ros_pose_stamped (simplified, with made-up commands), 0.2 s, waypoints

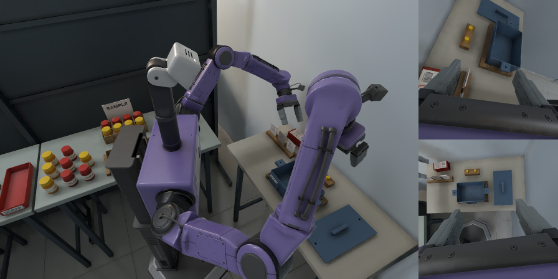R 486 -163 533, 44 28 -85, 53 -85 0, 94. L 564 298 221, 23 -74 -64, -85 -47 24, 94. Base. Camera 202 -537 934, -3 71 -70, 100 1 -3
right_pose: {position: {x: 0.4856, y: -0.1626, z: 0.5333}, orientation: {x: -0.924, y: -0.268, z: -0.261, w: 0.076}}
right_gripper: {position: 0.0940}
left_pose: {position: {x: 0.5642, y: 0.2976, z: 0.2212}, orientation: {x: 0.803, y: -0.417, z: 0.299, w: 0.303}}
left_gripper: {position: 0.0940}
base: {forward: 0.0000, left: 0.0000, turn_left: 0.000}

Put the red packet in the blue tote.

right_pose: {position: {x: 0.4854, y: -0.1629, z: 0.5331}, orientation: {x: -0.924, y: -0.268, z: -0.261, w: 0.076}}
left_pose: {position: {x: 0.5903, y: 0.3197, z: 0.1884}, orientation: {x: 0.803, y: -0.437, z: 0.322, w: 0.245}}
